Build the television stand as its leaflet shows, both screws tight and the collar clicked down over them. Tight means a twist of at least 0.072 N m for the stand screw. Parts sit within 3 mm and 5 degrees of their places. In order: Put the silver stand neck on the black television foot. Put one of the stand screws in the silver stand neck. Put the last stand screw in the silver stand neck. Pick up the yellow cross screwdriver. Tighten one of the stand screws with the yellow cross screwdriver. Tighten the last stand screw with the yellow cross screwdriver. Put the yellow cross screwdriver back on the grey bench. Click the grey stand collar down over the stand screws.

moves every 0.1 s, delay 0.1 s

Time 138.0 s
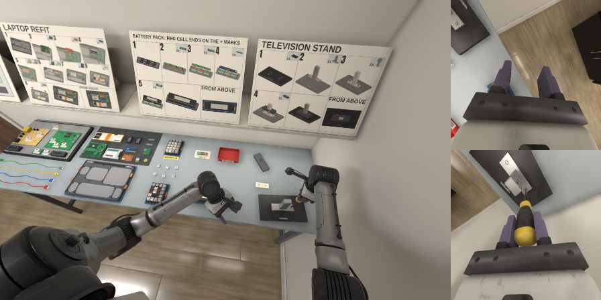C555 R585680316499600499549501587029e563626238 L505683297540582459428500430050e417656276 E540556

R499495500500476499500
R499498500500455500500
R499499500500443500500
R501499500500440501500e513493498
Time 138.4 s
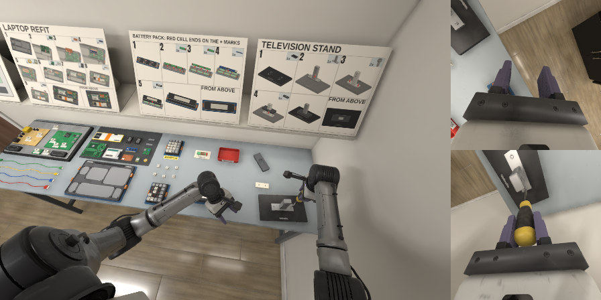C555 R585679316501600499509500600029e566626237 L505683297540582459428500430050e417656276 E540556

R501499500500440501500
R500500499500440500500
R499500499500440500500
R499500501499439500500
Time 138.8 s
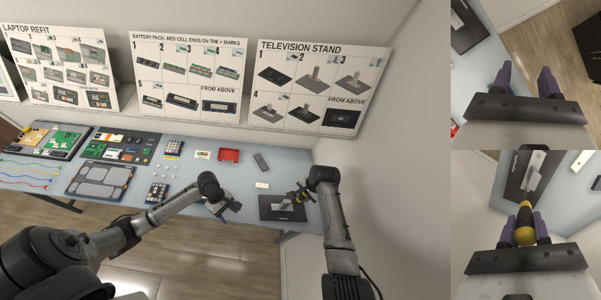C555 R584679316501600500431500572029e570624236 L506683297540582459428500430050e417657276 E540556

R501500501499440500500
R500500500500440500500
R501499499500440501500
R501499499500439501500
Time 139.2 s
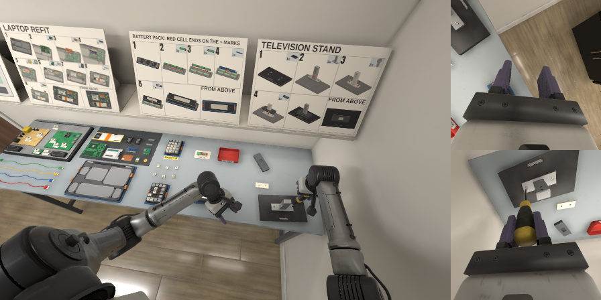C555 R584679316501600500400501495029e573621236 L506683297540582459428500430050e417657276 E540556

R501499500500440500500
R500500500500440500500e509492500
R500500500500440500500
R501500500500440500500
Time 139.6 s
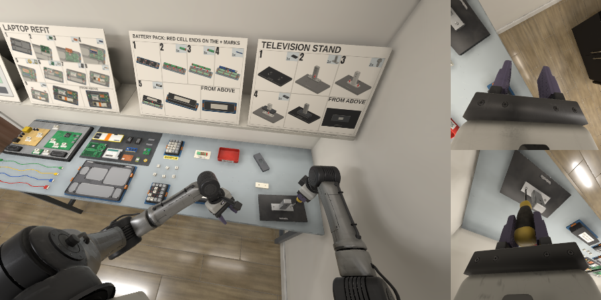C555 R584679316500600500438500422029e576618236 L505684297540582459428500430050e417657276 E540556

R500499500500439500500
R500500499500440500500
R500500500500439500500
R500500500500439500500
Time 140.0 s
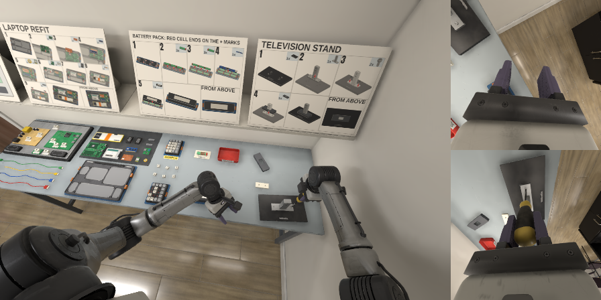C555 R585679316500600500518500402029e578616236 L505683297540582459428500430050e417656276 E540556

R500499500500440500500
R501499500500444500500
R501499500500464500500
R500500500500485500500
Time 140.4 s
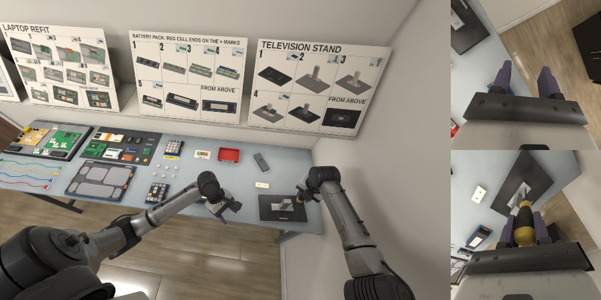C555 R585679316500600500584500445029e580614236 L506683297540582459428500430050e417656276 E540556

hold
hold
R500502501
R500504501
